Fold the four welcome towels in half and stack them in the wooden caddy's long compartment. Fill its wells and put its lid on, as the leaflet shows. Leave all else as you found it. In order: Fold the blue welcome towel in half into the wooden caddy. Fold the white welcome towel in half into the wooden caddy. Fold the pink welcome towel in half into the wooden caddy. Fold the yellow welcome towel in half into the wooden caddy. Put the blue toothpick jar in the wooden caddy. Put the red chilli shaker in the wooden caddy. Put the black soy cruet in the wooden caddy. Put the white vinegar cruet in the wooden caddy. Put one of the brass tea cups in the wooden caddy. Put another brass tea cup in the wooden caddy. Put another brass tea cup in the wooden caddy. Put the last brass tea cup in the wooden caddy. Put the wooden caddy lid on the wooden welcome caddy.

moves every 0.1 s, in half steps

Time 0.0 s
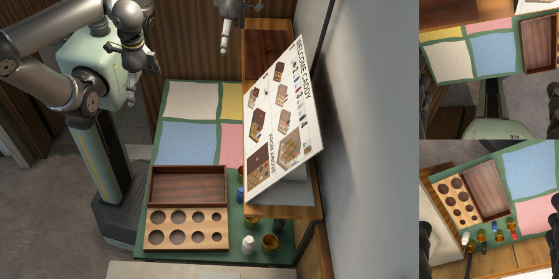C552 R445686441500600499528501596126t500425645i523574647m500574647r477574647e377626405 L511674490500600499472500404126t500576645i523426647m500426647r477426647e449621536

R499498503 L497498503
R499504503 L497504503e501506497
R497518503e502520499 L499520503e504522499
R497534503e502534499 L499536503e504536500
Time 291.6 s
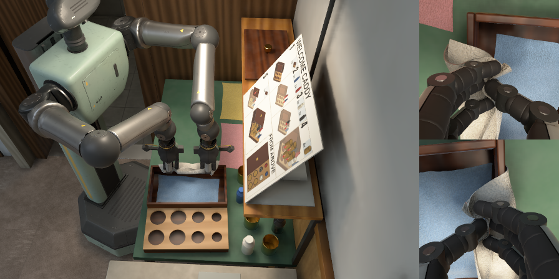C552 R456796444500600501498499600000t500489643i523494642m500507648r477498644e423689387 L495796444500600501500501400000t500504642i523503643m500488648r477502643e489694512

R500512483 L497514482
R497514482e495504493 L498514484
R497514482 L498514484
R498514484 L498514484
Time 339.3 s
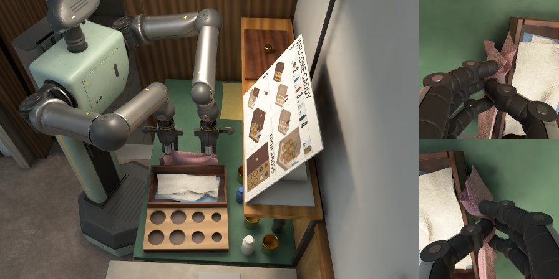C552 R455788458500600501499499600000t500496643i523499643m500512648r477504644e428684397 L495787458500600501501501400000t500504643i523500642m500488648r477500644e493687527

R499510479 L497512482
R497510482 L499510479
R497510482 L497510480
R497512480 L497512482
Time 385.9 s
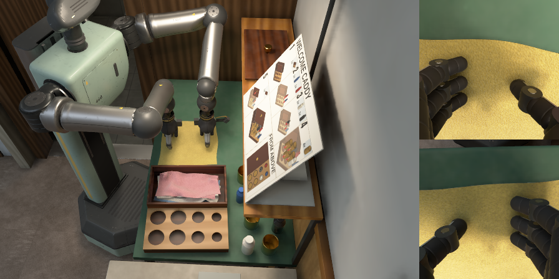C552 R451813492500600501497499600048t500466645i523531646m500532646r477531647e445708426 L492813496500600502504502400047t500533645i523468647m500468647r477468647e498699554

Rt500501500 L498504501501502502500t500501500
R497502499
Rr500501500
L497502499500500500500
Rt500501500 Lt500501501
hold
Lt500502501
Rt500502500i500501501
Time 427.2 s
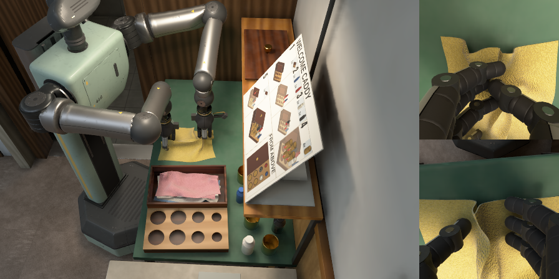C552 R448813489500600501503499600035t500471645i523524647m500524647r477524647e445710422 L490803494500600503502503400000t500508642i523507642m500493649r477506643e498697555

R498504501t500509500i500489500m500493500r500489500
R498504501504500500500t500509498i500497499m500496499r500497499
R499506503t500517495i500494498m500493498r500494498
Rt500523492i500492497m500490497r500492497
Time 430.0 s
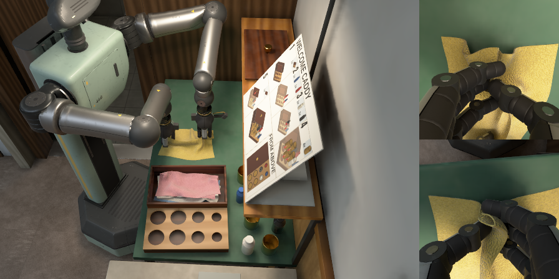C552 R448813489500600504503496600000t500494642i523501643m500511647r477502643e444711420 L490803494500600503502503400000t500508642i523507642m500493649r477506643e498697555

R498488501498496501500t500510495
R498482501i500499500 L498496501
R496478501500496500500r500498500 L497494499
R498476501498494501500 L497494499500498500500
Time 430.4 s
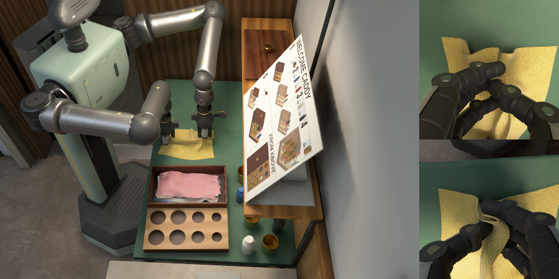C552 R448810489500600503500497600000t500495641i523501643m500512647r477502643e444708420 L490803494500600502503502400000t500508642i523507642m500493649r477506643e497696556

R498474501497494499500t500510495 L497492499
R499474503497496499500m500487495r500498499 L497492499498498501500
R499476503498496501500i500499499r500498499e500476504 L497490499
R498474501e498468505 L497490499
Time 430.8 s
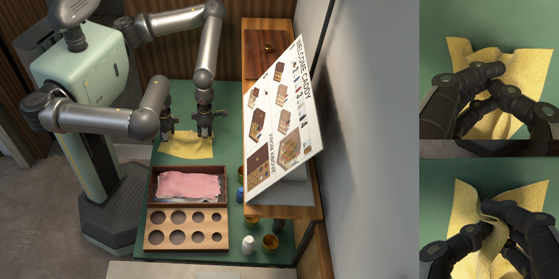C552 R448805490500600501496499600000t500495641i523501643m500512647r477501643e444704422 L490802494500600501504501400000t500508642i523507642m500493649r477507643e497696557

R496474501e496464501 L499486498
R496474500i500499500e495468504 L499484498
R497474499e495472498 L497480497
R498474501 L497478497
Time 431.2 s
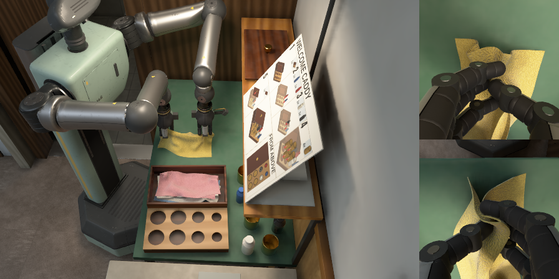C552 R448799490500600501496499600000t500495641i523500643m500512647r477501643e443697423 L490798493500600501504501400000t500508642i523507642m500493649r477507643e497694557

R498476501 L499476496
R496476500 L499476496
R497474499r500498499 L498474494
R498476501 L498474494
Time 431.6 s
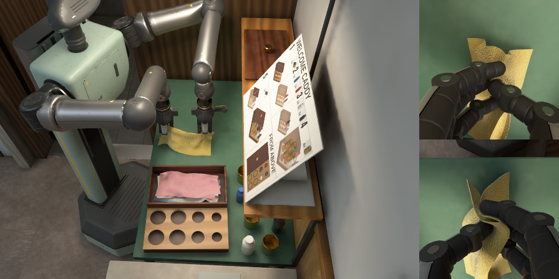C552 R448794490500600501496499600000t500495641i523500643m500512647r477501643e442693422 L490793493499600501504501400000t500508642i523507642m500493649r477507643e496691558

R497476499 L498476494
R497476499 L498478494e496482495
R499476496e492476496 L500476494
R498476494e490468495 L499476492
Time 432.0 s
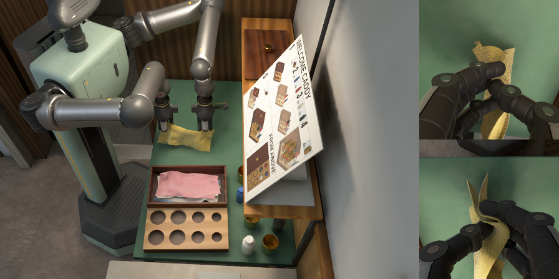C552 R448789490500600501496499600000t500495641i523500643m500512647r477501643e441689421 L490788492500600501504501400000t500508642i523507642m500493649r477507643e495688558

R498476494e489468498 L497476493
R498476494e490472495 L497476493
R498478494e491478493 L497478493
R498482494 L499480492
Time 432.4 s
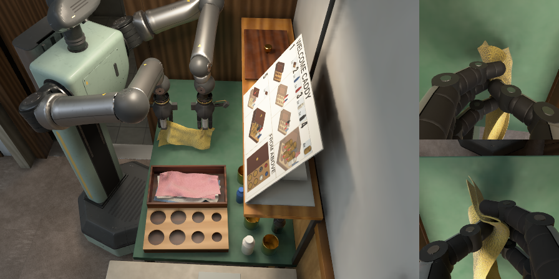C552 R448784489499600501496499600000t500495641i523500643m500512647r477501643e439683421 L490784490500600501504501400000t500508642i523507642m500493649r477507643e494685557

R499486496 L500484494
R499490496 L499490496
R497494499 L497494499
L497496499
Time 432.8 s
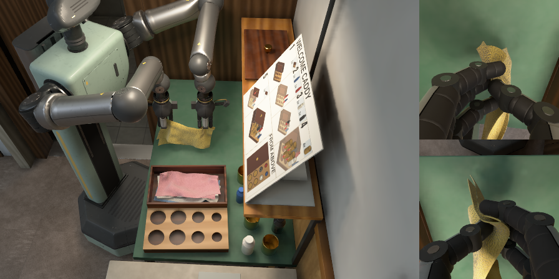C552 R448782488499600501496499600000t500495641i523500643m500512647r477501643e438682420 L490782489499600501504501400000t500508642i523507642m500493649r477507643e494684557

hold
hold
hold
hold
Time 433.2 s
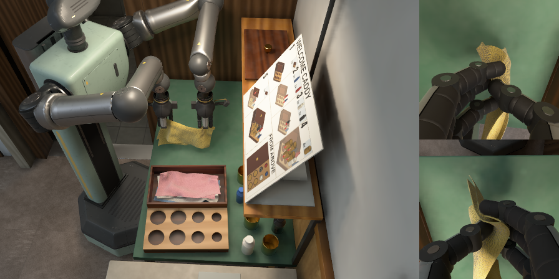C552 R448782488499600501496499600000t500495641i523500643m500512647r477501643e438682420 L491781489499600501504501400000t500508642i523507642m500493649r477507643e494684557

hold
hold
hold
R499496496 L498494494499500498500
R499492492 L498488490
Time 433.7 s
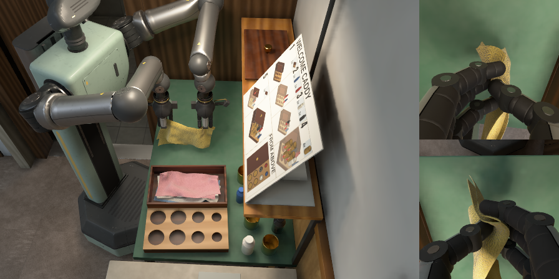C552 R448782488499600501496499600000t500495641i523500643m500512647r477501643e438682420 L491781489500600501504501400000t500508642i523507642m500493649r477507643e494684556

R499486485 L499482485
R499482481 L497478482e492476486
R500480477497502499500 L497474475498502501500e488466479
R499480475 L500472472e490472478
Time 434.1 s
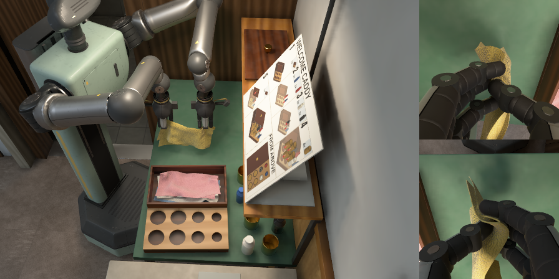C552 R449779484500600500497500600000t500495641i523500643m500512647r477501643e436679417 L491777485500600500504500400000t500508642i523507642m500493649r477507643e492679553

R500480472497502499500 L499472470497502499500
R502480471 L499476470
R501482470498502501500 L501478468497502499500
R501484470498502501500 L501480468
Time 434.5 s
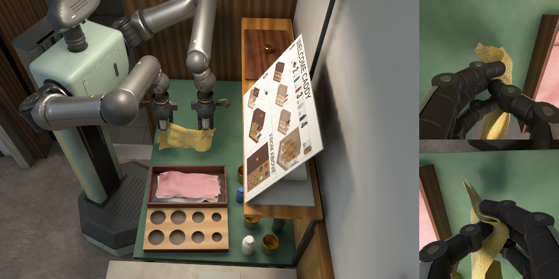C552 R450775478500600499498501600000t500495641i523500643m500512647r477501643e433677412 L492772478501600499502499400000t500508642i523507642m500493649r477507643e491676549

R501486468497502499500 L501480468497502499500
R501486468496502500500e478470487 L500482466
R500486466496500500500e473460491 L501484463496500500500
R501486463e475472486 L501484463
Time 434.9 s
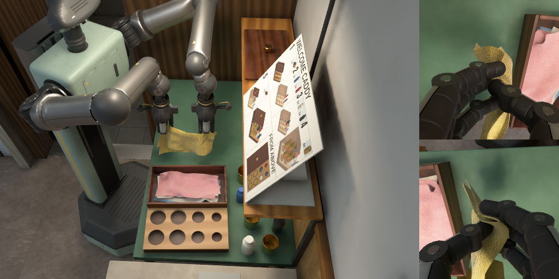C552 R451772471500600496499504600000t500495641i523500643m500512647r477501643e428671409 L492768471501600497501497400000t500508642i523507642m500493649r477507643e490674544

R503488463496500500500 L501486463496500500500
R501490463 L501490463496500500500
R500494461496500500500 L501494463496500500500
R500498461496500500500 L499494464496500500500
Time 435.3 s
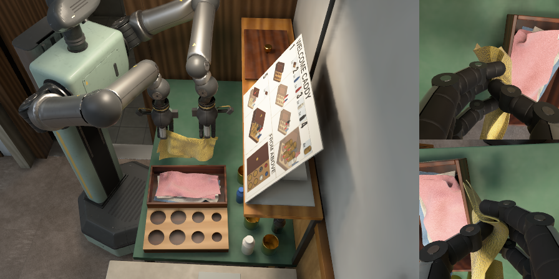C552 R452770462500600494499506600000t500495641i523500643m500512647r477501643e425669404 L493766463501600494501494400000t500508642i523507642m500493649r477507643e490674538

R501498463496500500500 L499496464496500500500
R499498464496500500500 L499498464496500500500
R500498461496500500500 L501498463496500500500
R501500463496500500500 L501498463496500500500
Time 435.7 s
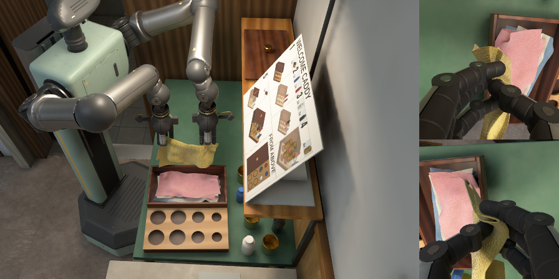C552 R452770454500600491499509600000t500495641i523500643m500512647r477501643e422668400 L494766454501600491501491400000t500508642i523507642m500493649r477507643e489675533

R501500463496500500500 L499498462496500500500
R499498464496500500500e484494487 L499498462496500500500
R499498462496500500500e478482493 L499498464496500500500
R499498462496500500500e478476498 L499498464496500500500
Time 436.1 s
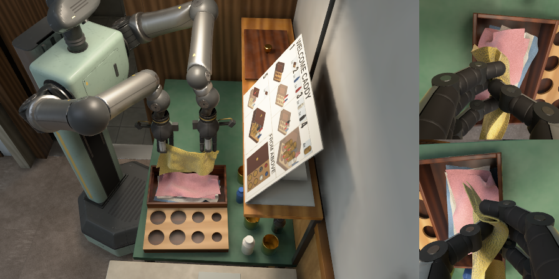C552 R453770445500599488499512599000t500495641i523500643m500512647r477501643e418666397 L495766446501599488501488401000t500508642i523507642m500493649r477507643e488676527

R501498463496500500500e483484496 L499498464494500500500
R501498463496500500500e488494490 L499498462
R500500461496500500500e488500485 L500500461496500500500
R499500462496500500500m500486495e489500487 L499500462496500500500
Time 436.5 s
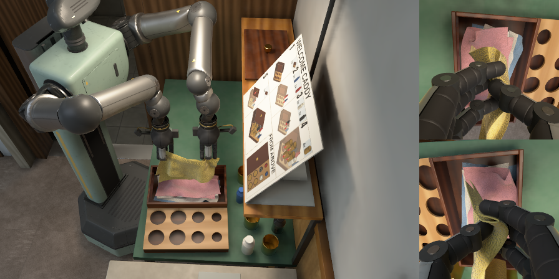C552 R453770437501599485499515599000t500496641i523500643m500512647r477501643e414664395 L495766437501599484501484401000t500508642i523507642m500493649r477507643e487677521

R499500464496500500500 L499498464496500500500
R500498466496500500500 L497498465496500500500
R498498467496500500500 L497498465494500500500
R498498467494500500500 L499498464494500500500
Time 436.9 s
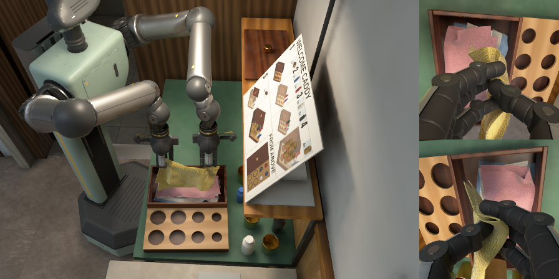C552 R453770429501598482499518598000t500496641i523500643m500512648r477501643e411664392 L495766429501598481501481402000t500508642i523507642m500493649r477507643e486679515

R498500467494500500500 L499498464494500500500
R500500466494500500500 L499500464494500500500
R500500466494500500500 L497500465493500498500
R498500467494502500500 L497500465493500498500
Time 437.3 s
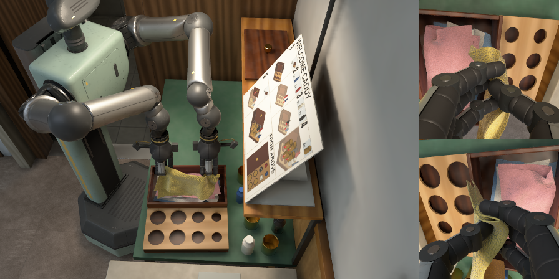C552 R454771421500597477499523597000t500496641i523500643m500512648r477501643e410664390 L495766420501597477501477403000t500508642i523507642m500493649r477507643e484681510

R498500467493500498500 L497500465494500500500
R499500468493500498500 L499500464494500500500
R498502471494500500500e496498500 L499500464494500500500
R498502471494500500500 L498500467494500500500
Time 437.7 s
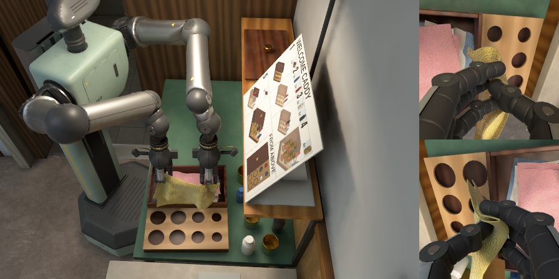C552 R454771413500596473499527596000t500496641i523500643m500512648r477501643e408664389 L496766412501596473501473404000t500508642i523507642m500493649r477507643e482683505

R498502473494500500500 L497502469493500498500
R499506475494500500500 L498502467493500498500
R500518478496500500500 L496510467494500500500
R499526481496500500500 L498518473
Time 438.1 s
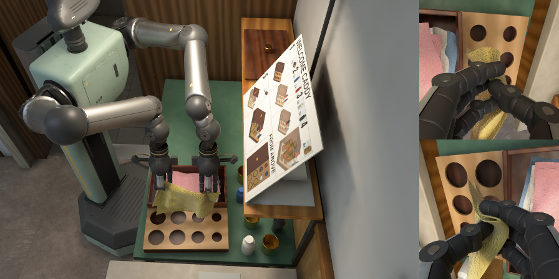C552 R454774407500595469499531595000t500496641i523500643m500512648r477501643e408665387 L495768404501595468501468405000t500508642i523507642m500493649r477507643e480686500

R500528489 L499522485
R500526500 L499520498
R499520509 L498516507
R499512509 L499512509
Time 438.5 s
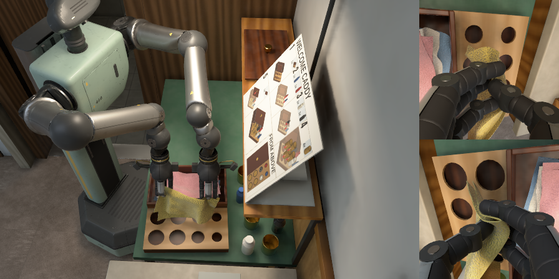C552 R454779406500595468499532595000t500496641i523500643m500512648r477501643e410669387 L495772402501595468501468405000t500508642i523507642m500493649r477507643e480689498

R498506507
hold
R499498503
hold
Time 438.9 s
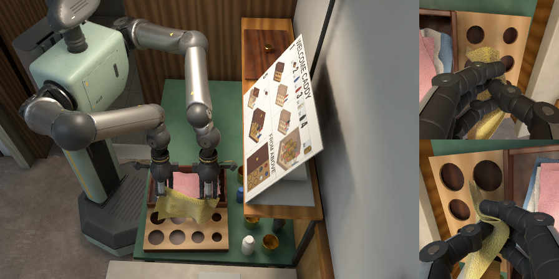C552 R454780406501595468499532595000t500496641i523500643m500512648r477501643e411669387 L495773402501595468501468405000t500508642i523507642m500493649r477507643e480690498

hold
hold
L500498506
R500498504 L499498509
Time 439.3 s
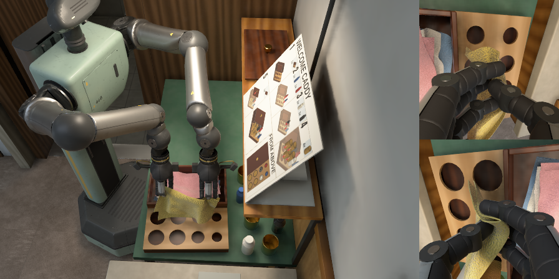C552 R454780406501595468499532595000t500496641i523500643m500512648r477501643e411669387 L496773402501595468501468405000t500508642i523507642m500493649r477507643e480690498

hold
R500498504
L499498503
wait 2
L499498503
hold
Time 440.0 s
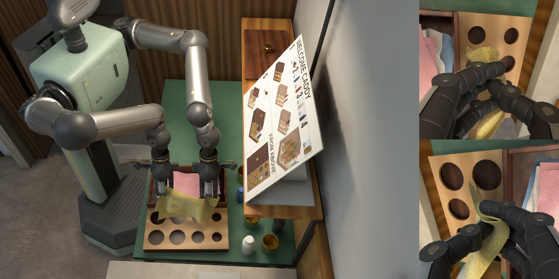C552 R454780407501595468499532595000t500496641i523500643m500512648r477501643e411669387 L496773403501595468501468405000t500508642i523507642m500493649r477507643e480690499

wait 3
R503498503 L503498503
R507498502 L508500504
R511500502 L510500505
R514500503502500499500 L512500504501500502500
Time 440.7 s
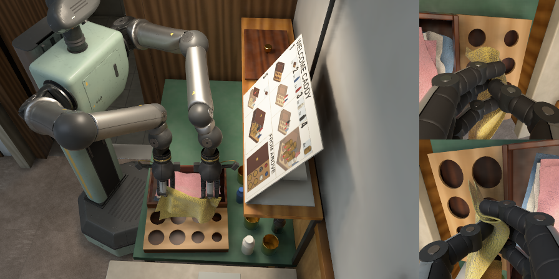C552 R456780406500595468499532595000t500496641i523500643m500512648r477501643e412670388 L497774403501595468501468405000t500508642i523507642m500493649r477507643e480690499

R511500507 L514502508503500501500
R507502508503502501500 L509504512
R504504511504500500500 L502502516504500499500
R500504513504500499500 L499502520504500500500
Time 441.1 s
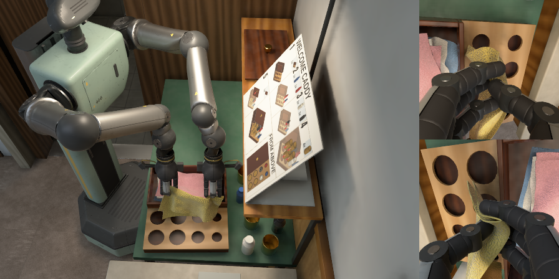C552 R458781408500596471499529596000t500496641i523500643m500512648r477501643e413671388 L499775405501595470501470405000t500508642i523507642m500493649r477507643e480690499

R496504512504500499500 L497502520504500500500
R497504514506500500500 L498502522504500500500
R497504516506500500500 L498502522506500500500
R497506516506500500500 L496504523506500500500
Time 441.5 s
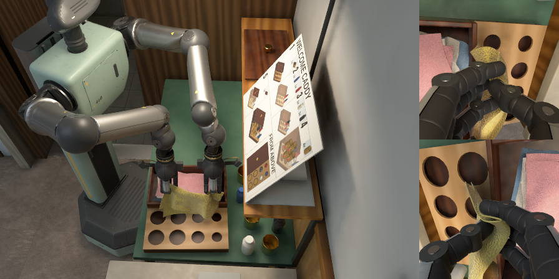C552 R458783411500597474499526597000t500496641i523500643m500512648r477501643e413672387 L499775409500597474501474403000t500508642i523507642m500493649r477507643e481689500

R497506514504500500500e504504500 L495504521506500500500
R495504515506500500500e502502499 L497504520506500500500
R496502517506500500500 L494506519506500500500
R493504515506500500500 L494506519506500500500
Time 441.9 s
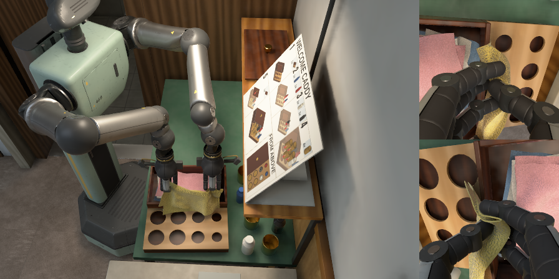C552 R457784413500598479499521598000t500496641i523500643m500512648r477501643e413672386 L498777413500598478501478402000t500508642i523507642m500493649r477507643e481689500

R493506515506500500500 L495504521506500500500
R495504515506500500500 L494504519506500500500
R496504517506500500500 L494504519506500500500
R496504517506500500500 L493504520506500500500
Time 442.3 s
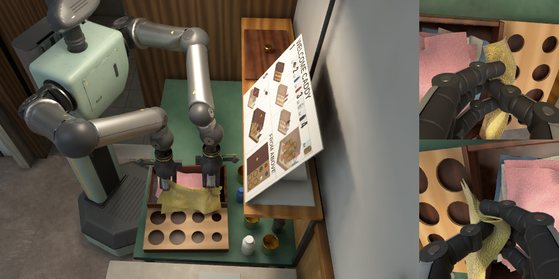C552 R456786416500599483499517599000t500496641i523500643m500512648r477501643e412674384 L497778417500599483501483401000t500508642i523507642m500493649r477507643e481688500

R495504515506500500500 L495506521506500500500
R495504515506500500500 L495506521506500500500
R495506515506500500500 L494506519506500500500
R495506515506500500500 L494506519506500500500
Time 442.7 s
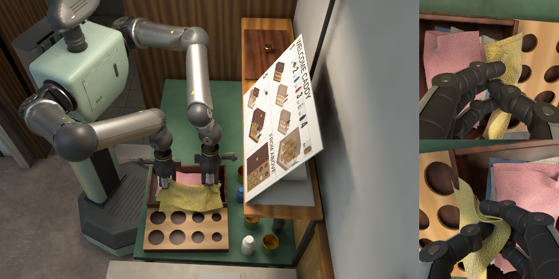C552 R455787419500599488499512599000t500496641i523499643m500512648r477501643e411675383 L496780421500599488501488401000t500508642i523507642m500493649r477507643e481688501

R495504515506500500500 L494506519506500500500
R496504512506500500500 L496506518506500500500
R496504512504500500500 L496504517504500500500
R496504512504500500500 L496504517504500500500
